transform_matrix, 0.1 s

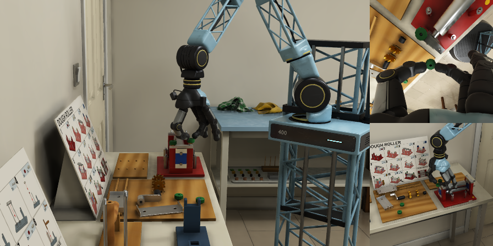R 543 -224 1010, 0 1 -100, -98 20 0, 17, tips 0 -23 158, 30 95 176, 0 18 161, -30 94 176. Base. Camera 1805 712 1404, -78 -59 -21, -61 79 2
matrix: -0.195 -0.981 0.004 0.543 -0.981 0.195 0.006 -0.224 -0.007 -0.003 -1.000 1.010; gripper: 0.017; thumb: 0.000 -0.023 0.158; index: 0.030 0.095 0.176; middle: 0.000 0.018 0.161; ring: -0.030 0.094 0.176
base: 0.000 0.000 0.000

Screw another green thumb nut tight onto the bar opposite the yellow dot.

matrix: -0.161 -0.987 0.004 0.528 -0.987 0.161 0.006 -0.238 -0.007 -0.003 -1.000 1.016; gripper: 0.003; thumb: 0.000 -0.017 0.155; middle: 0.000 0.009 0.157
